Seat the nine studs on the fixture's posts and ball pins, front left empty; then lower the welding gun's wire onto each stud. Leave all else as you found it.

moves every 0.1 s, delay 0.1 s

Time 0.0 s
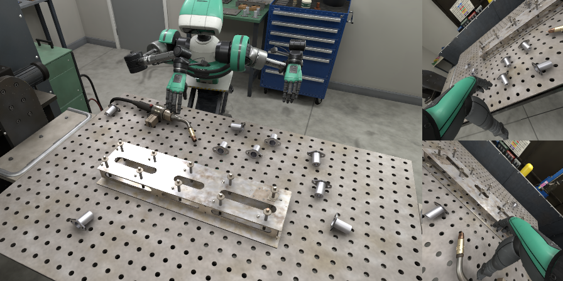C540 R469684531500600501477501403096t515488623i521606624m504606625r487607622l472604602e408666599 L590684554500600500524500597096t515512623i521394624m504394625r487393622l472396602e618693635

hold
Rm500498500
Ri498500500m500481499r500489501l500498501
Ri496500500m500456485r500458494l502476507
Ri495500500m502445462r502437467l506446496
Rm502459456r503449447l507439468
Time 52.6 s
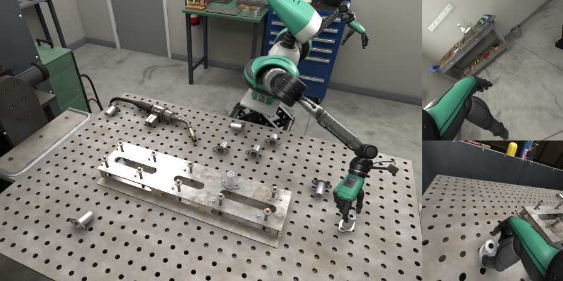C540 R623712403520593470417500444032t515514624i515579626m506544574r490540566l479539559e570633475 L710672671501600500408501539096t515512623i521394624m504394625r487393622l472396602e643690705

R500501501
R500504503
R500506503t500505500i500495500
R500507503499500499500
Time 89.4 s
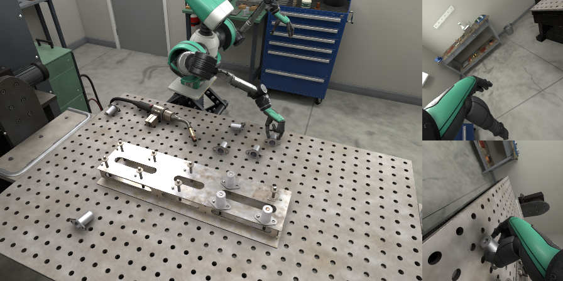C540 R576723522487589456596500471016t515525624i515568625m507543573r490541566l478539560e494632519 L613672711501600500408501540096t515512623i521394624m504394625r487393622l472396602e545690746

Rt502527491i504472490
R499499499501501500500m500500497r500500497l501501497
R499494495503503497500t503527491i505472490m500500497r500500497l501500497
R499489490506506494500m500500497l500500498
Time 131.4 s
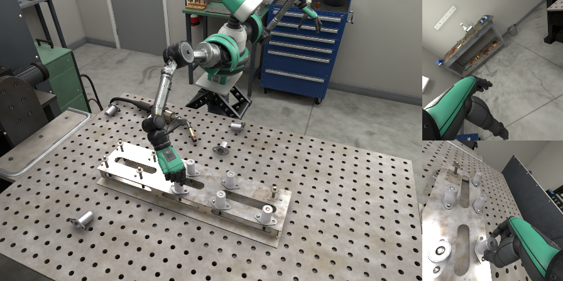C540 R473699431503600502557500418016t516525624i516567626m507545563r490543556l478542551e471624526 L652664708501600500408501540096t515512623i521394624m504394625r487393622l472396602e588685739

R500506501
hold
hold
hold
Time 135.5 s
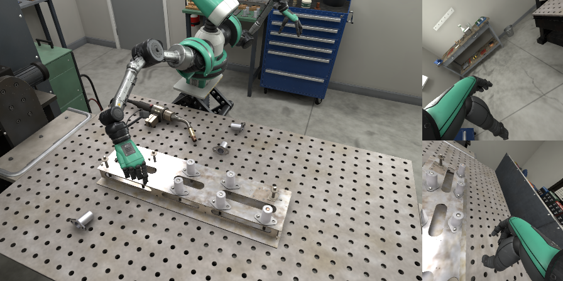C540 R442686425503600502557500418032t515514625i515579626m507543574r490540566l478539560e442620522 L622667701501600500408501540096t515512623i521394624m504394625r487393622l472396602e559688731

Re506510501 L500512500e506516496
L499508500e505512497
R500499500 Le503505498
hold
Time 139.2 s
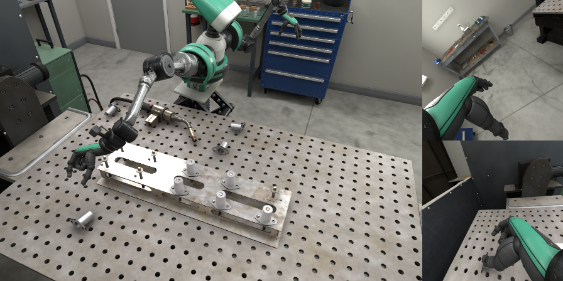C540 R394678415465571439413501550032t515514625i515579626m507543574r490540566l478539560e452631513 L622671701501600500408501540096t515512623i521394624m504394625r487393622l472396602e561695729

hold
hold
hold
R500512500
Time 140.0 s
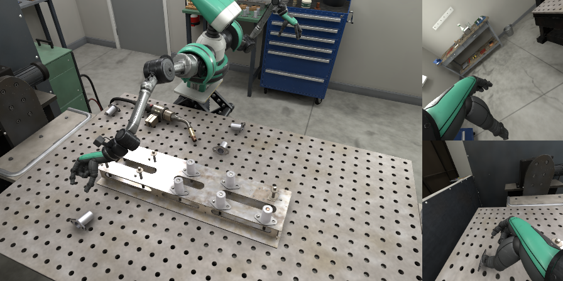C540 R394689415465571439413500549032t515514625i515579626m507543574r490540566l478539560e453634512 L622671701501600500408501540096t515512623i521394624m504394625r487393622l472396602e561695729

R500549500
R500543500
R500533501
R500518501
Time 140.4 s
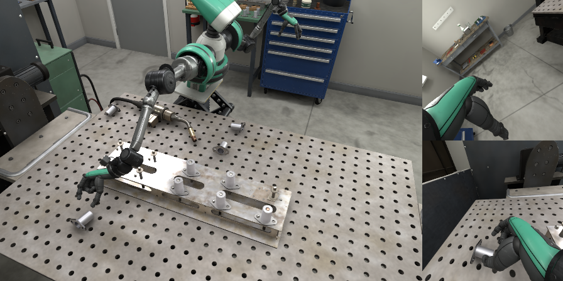C540 R394709415465571439413500549032t515514625i515579626m507543574r490540566l478539560e453646508 L622671701501600500408501540096t515512623i521394624m504394625r487393622l472396602e561695729

hold
R501500500
hold
R500500500
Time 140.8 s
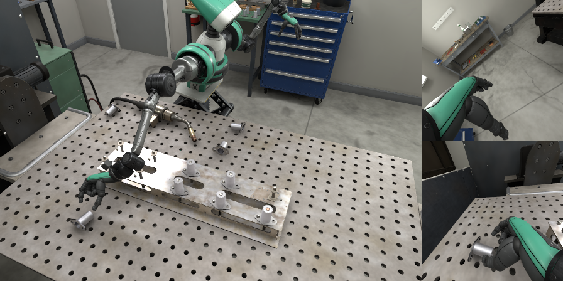C540 R394711415465571439413500549032t515514625i515579626m507543574r490540566l478539560e453647508 L622671701501600500408501540096t515512623i521394624m504394625r487393622l472396602e561695729

R499501500
R499505498
R499511495501500499500
R498516493501499499500
R498519491500499499500t500503500i500497500
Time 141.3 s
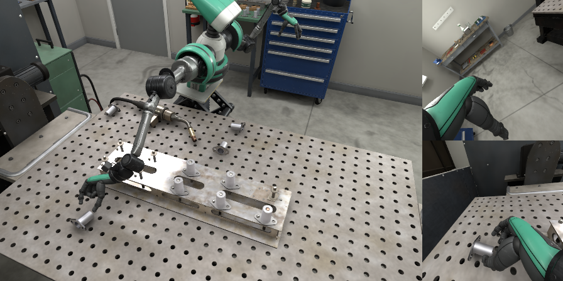C540 R394713414466571439413500549032t515514625i515579626m507543574r490540566l478539560e453650507 L622671701501600500408501540096t515512623i521394624m504394625r487393622l472396602e561695729

R498517492t500505500i500495500
R498514494t500505500i500494500
R498510496t500505500i500494500
R498508498t500504500i500494500
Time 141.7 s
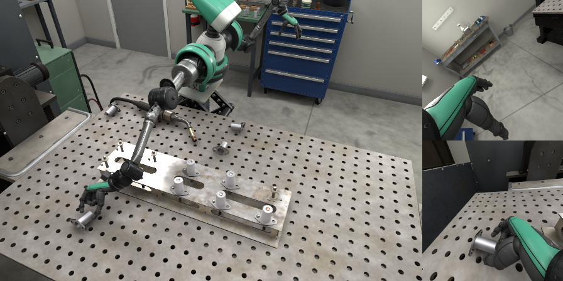C540 R393721411467572439413501549025t515519625i515574626m507543574r490540566l478539560e455666506 L622671701501600500408501540096t515512623i521394624m504394625r487393622l472396602e561695729

R499504499t500504500i500494500
Rt500504500i500499500
Rt500505500
Rt500505500
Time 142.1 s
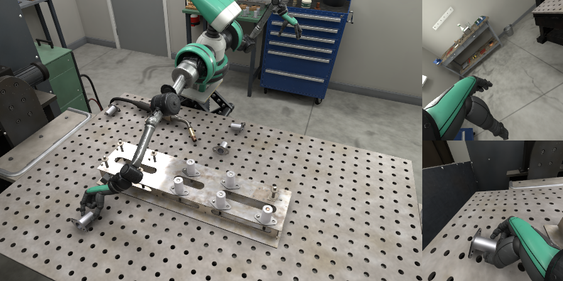C540 R392722411467572439413501549019t516522625i515569626m507543574r490540566l478539560e456669506 L622671701501600500408501540096t515512623i521394624m504394625r487393622l472396602e561695729

Rt499505500
Rt500504499i501493499
R500499500t501514496i502482496m500500498r500501498l501500498
Rt502524492i504473491m500500497r500500497
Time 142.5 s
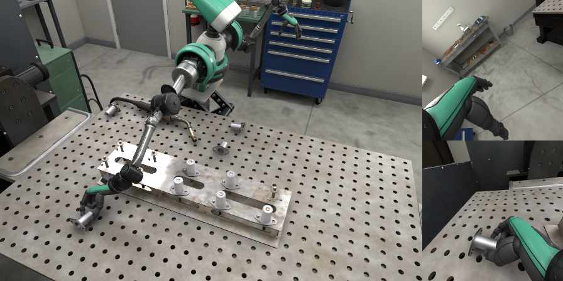C540 R393722411467572439413501548015t515527625i515571626m507543574r490540566l478539560e456669506 L622671701501600500408501540096t515512623i521394624m504394625r487393622l472396602e561695729

R500498500500500501500t502528490i504472490m500500497r500500497l501500497
R498495502503497501500t502528489i504471489m500500497r500500497
R495492504507493502500m500500497r500500497l501500497
R493489507510490503500t503528490m500500497r500500497
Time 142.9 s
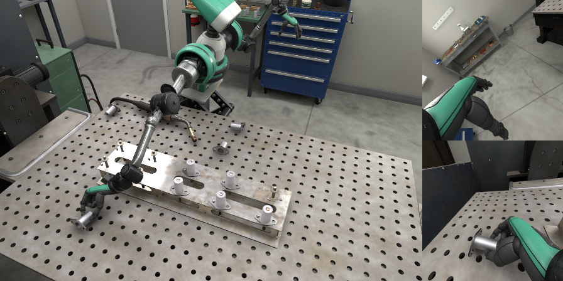C540 R392722411467572439412499547012t515528624i514567625m507543570r490540563l479539557e455666506 L622671701501600500408501540096t515512623i521394624m504394625r487393622l472396602e561695729

R492489508512488503500m500500497r500500497l500500498
R491489509513487503500m500500497r500501497l500500498
R491491509514487503500
R491492509514487503500i505473490m500500497r500501498l500501498
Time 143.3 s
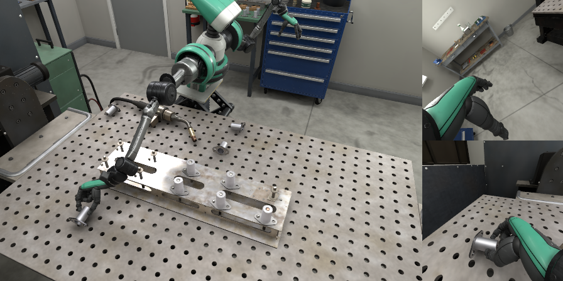C540 R389718414473580447406489531012t515528624i515567625m507543567r490540559l479539554e453654507 L622671701501600500408501540096t515512623i521394624m504394625r487393622l472396602e561695729

R491492509513487504500
R491493509513487504500
R491493509513488503500t505527490m500501499r499501499l500501499
R492494508514488503500t503524491i502476490
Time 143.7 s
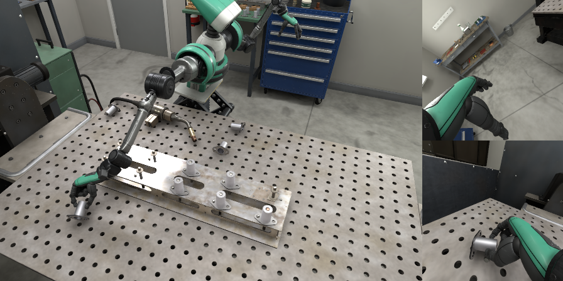C540 R386716418478588458402481510005t515533623i518562624m507543564r490541557l479540552e452647508 L622671701501600500408501540096t515512623i521394624m504394625r487393622l472396602e561695729

R492496508514487504500i501486494m500502499l500501499
R493497507513486504500t499490504i497511504m499499511r500499509l501498508
R493497507513487503500t500495504i498507504e491494506
R493496507514487503500t501497503i499505503
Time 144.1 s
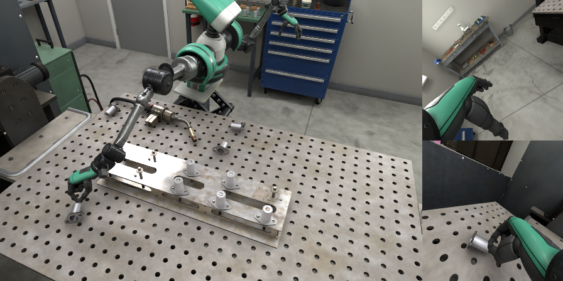C540 R383714422480594472404476488000t515542621i517553622m507544565r490541558l478540553e450643510 L622671701501600500408501540096t515512623i521394624m504394625r487393622l472396602e561695729

R492496507514486504500t500503501i500499501m500501503l500500502
R493497507514486504500t500505500i500496500
R493497507513487503500t500505500i500496500
R493496507513487503500i500495500
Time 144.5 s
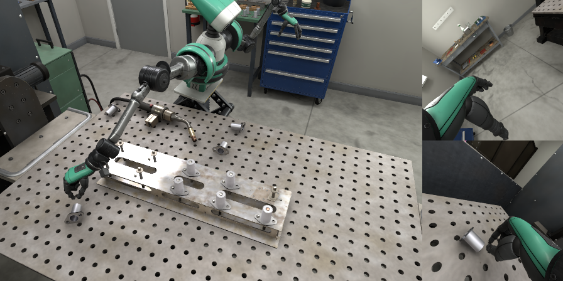C540 R379713426479597489410477462000t515541624i516556625m506544574r490541566l479539560e446642513 L622671701501600500408501540096t515512623i521394624m504394625r487393622l472396602e561695729

R493497507513487504500i500495500
R493498507513487504500t501505498i501494498
R493499507513487503500t502517494i503483493m500500497r500500498l500501498
R493500508513487503500t501511496i502491496r500500497l501500497
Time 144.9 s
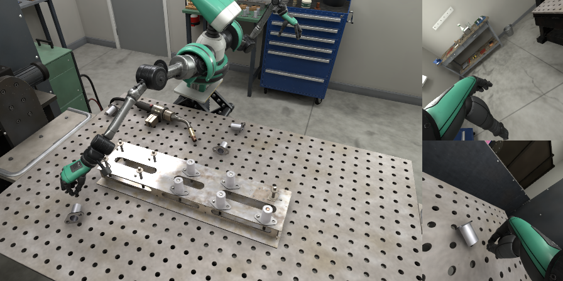C540 R377712429476597501419481445000t515542625i516553626m506544574r490541566l479539560e444642514 L622671701501600500408501540096t515512623i521394624m504394625r487393622l472396602e561695729

R494500508513487504500t500505499i500496499m500500497l501500497
R494500507513487504500i501497499m500500497r500500497l501500497
R494501507513488503500m500500497r500500497
R494504507512489503500t501504498m500500497r500501498
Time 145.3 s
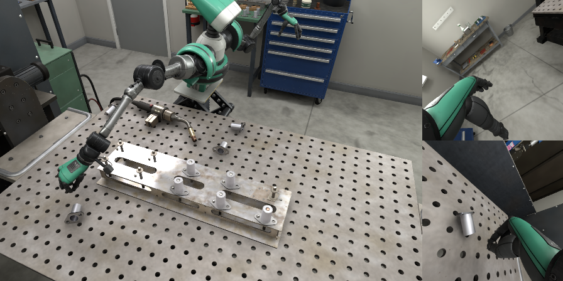C540 R374712433470594514432489428000t515543625i516554626m506544571r490541562l479539556e441642516 L622671701501600500408501540096t515512623i521394624m504394625r487393622l472396602e561695729

R495505505510491503500l500501499
R496506504507493502500
R498506503505495501500t500503499i500497499
R499504502503497501500t500496500i499504500m500500502r500500501l500500501
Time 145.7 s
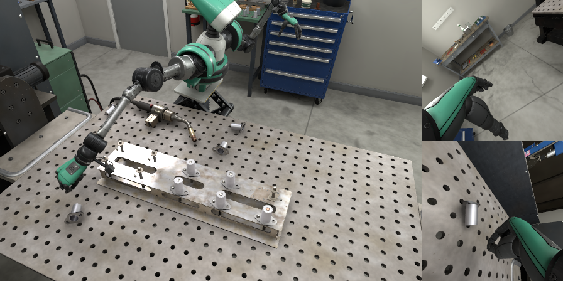C540 R371714435464591523442498418000t515543624i517554626m506544568r490541560l479540554e439645516 L622671701501600500408501540096t515512623i521394624m504394625r487393622l472396602e561695729

R500502501t500481501i499517501m500500504r500499503l500499504
Rt500473500i499525500m500500502r500498504
Rt500476500i499522500m500500502l500499504
R500500500m500500502r500500502
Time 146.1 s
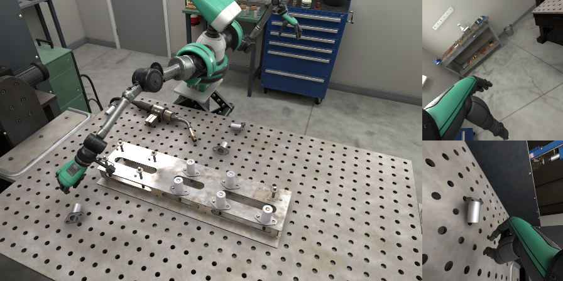C540 R371715436463590525444500417021t515522625i516573626m506544571r490540564l478539558e439646516 L622671701501600500408501540096t515512623i521394624m504394625r487393622l472396602e561695729

Rm500500504r500500502
Ri500501500
Rr500500501
R500499500499500498500i500499500
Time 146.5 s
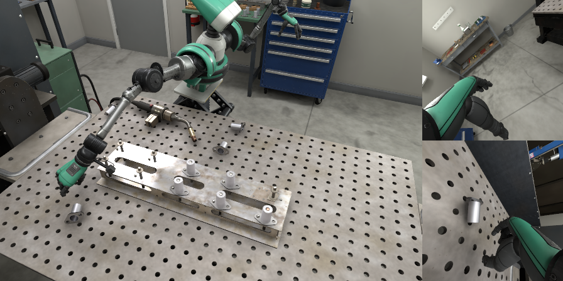C540 R371715436463590525444500417034t515513624i515581626m506544574r490540566l478539560e439646516 L622671701501600500408501540096t515512623i521394624m504394625r487393622l472396602e561695729

R499498500497502496500t500501500i500499499
R499496500494505493500
R499495500492507490500
R499494500491507489500
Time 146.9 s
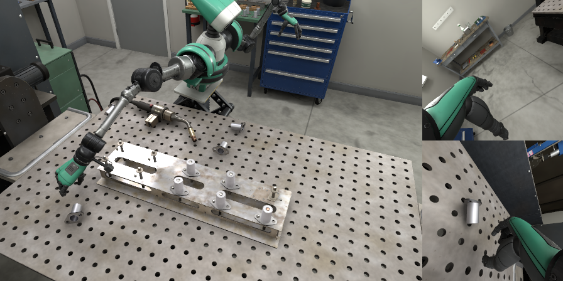C540 R371715436469592522442499419033t515514624i515579625m506544575r490540566l478539560e438646517 L622671701501600500408501540096t515512623i521394624m504394625r487393622l472396602e561695729

R500495500491507489500
R500495500491507489500
R500495500491507488500
R500496501491507489500
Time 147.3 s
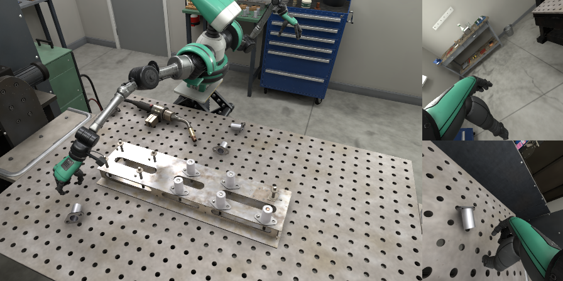C540 R372713435485598512434499425033t515514624i515580625m506544575r490540566l478539560e434645520 L622671701501600500408501540096t515512623i521394624m504394625r487393622l472396602e561695729

R500496501493506491500
R500497500495504494500
hold
hold
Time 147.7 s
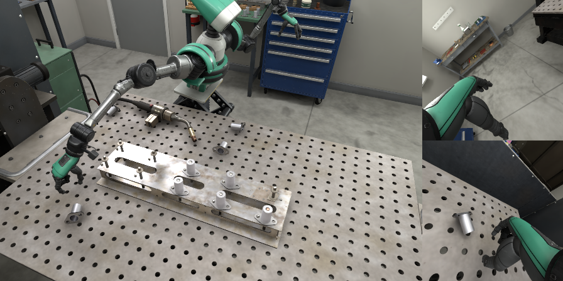C540 R372711435498600502428500431033t515514624i515580625m506544575r490540566l478539560e431645523 L622671701501600500408501540096t515512623i521394624m504394625r487393622l472396602e561695729

hold
R500491500
R500481500
R500473500499501500500
